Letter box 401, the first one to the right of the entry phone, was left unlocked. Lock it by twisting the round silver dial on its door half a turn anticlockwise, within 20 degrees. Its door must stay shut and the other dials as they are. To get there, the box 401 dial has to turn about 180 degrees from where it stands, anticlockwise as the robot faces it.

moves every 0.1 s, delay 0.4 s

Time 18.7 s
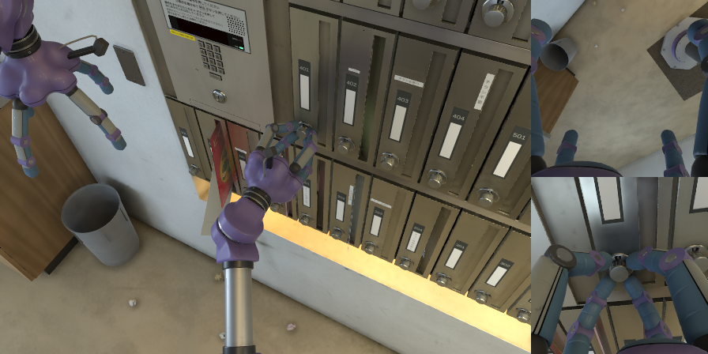C554 R504700422550500587554579469042t500468678i530500678m500529678r471500678 L397656397500600500591500458196t500610679i610500679m500390679r390500679

R483500471
R481500468500500500500
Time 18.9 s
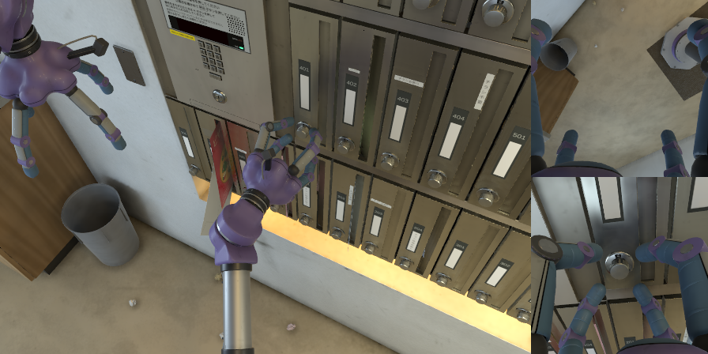C554 R503700420550500587554578469080t500451679i550500679m500551679r449500679 L397656397500600500591500458196t500610679i610500679m500390679r390500679

R481500469
R482500472
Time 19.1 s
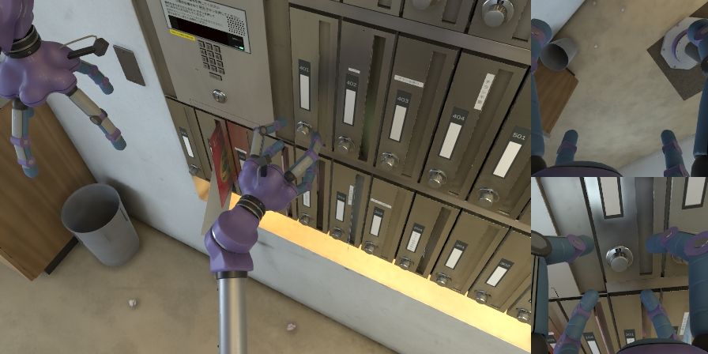C554 R500700415550500587554578469097t500442679i558500679m500559679r441500679 L397656397500600500591500458196t500610679i610500679m500390679r390500679

R486501477
R490500483
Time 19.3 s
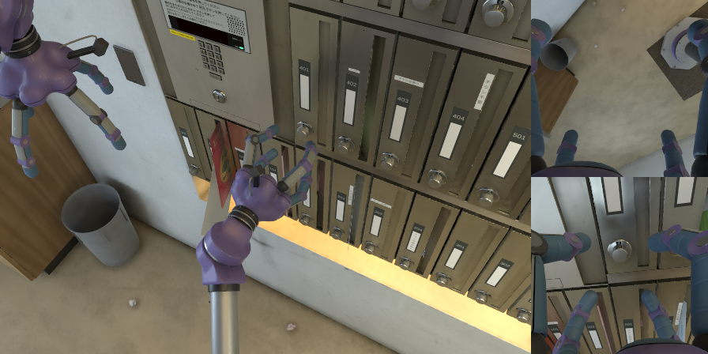C554 R496700408550500587554578469099t500440679i559500679m500559679r441500679 L397656397500600500591500458196t500610679i610500679m500390679r390500679

R494500489
R497500495
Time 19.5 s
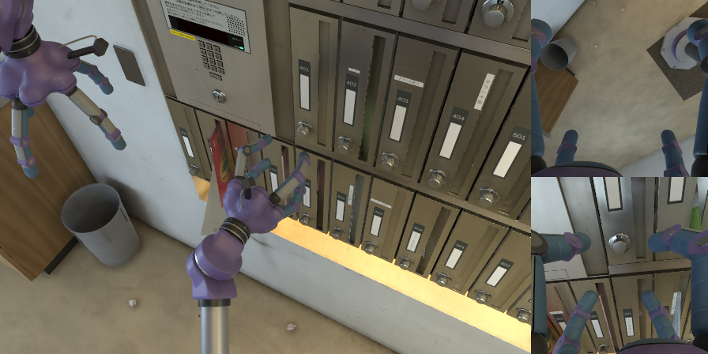C554 R492700402550500587554578469100t500440679i559500679m500560679r440500679 L397656397500600500591500458196t500610679i610500679m500390679r390500679

hold
hold
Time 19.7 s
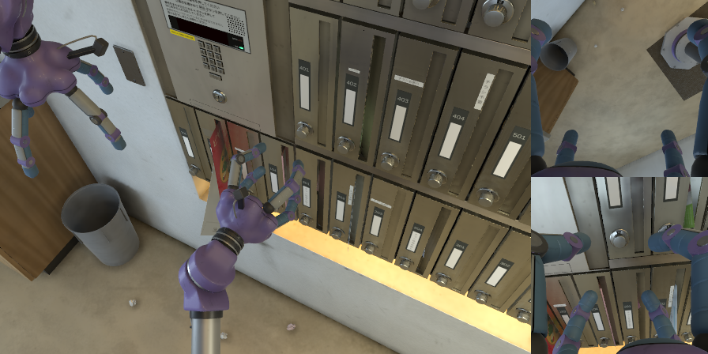C554 R490700398550500587554578469100t500440679i559500679m500560679r440500679 L397656397500600500591500458196t500610679i610500679m500390679r390500679

hold
hold
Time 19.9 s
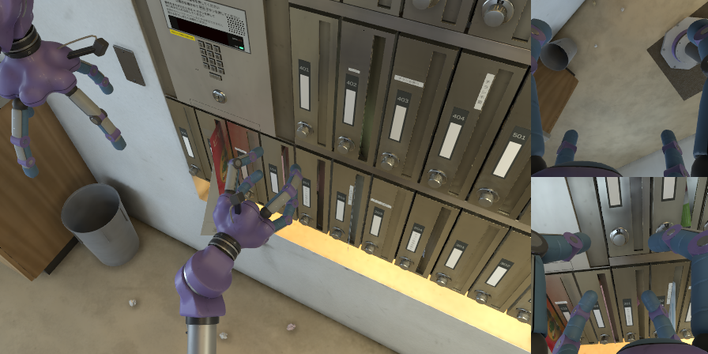C554 R489700396550500587554578469100t500440679i560500679m500560679r440500679 L397656397500600500591500458196t500610679i610500679m500390679r390500679

hold
hold
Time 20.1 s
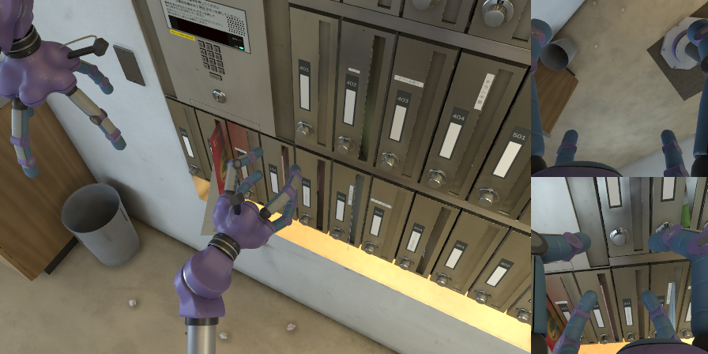C554 R489700396550500587554578469100t500440679i560500679m500560679r440500679 L397656397500600500591500458196t500610679i610500679m500390679r390500679

hold
hold
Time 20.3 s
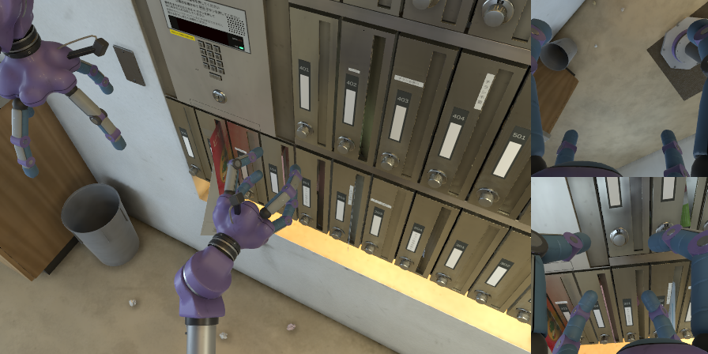C554 R489700396550500587554578469100t500440679i560500679m500560679r440500679 L397656397500600500591500458196t500610679i610500679m500390679r390500679

hold
hold
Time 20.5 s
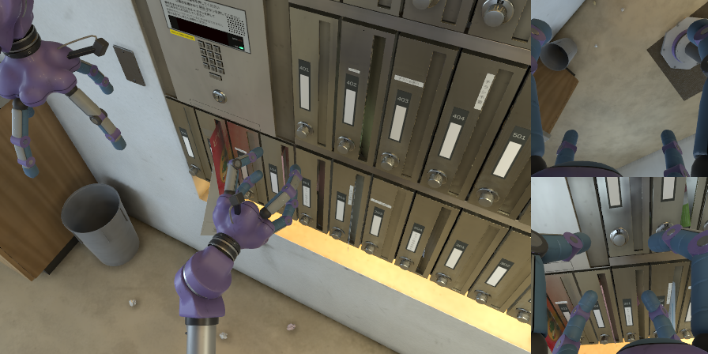C554 R489700396550500587554578469100t500440679i560500679m500560679r440500679 L397656397500600500591500458196t500610679i610500679m500390679r390500679

hold
hold
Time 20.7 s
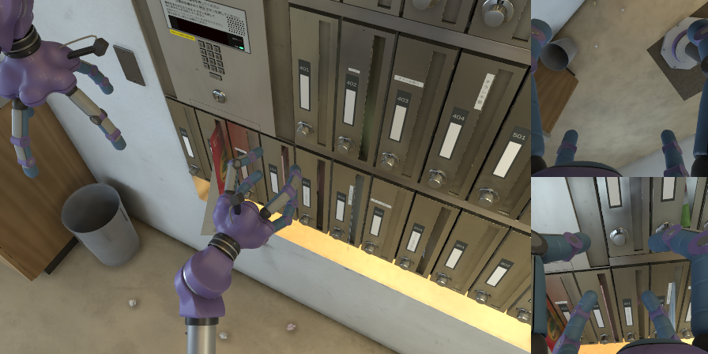C554 R489700396550500587554578469100t500440679i560500679m500560679r440500679 L397656397500600500591500458196t500610679i610500679m500390679r390500679

done
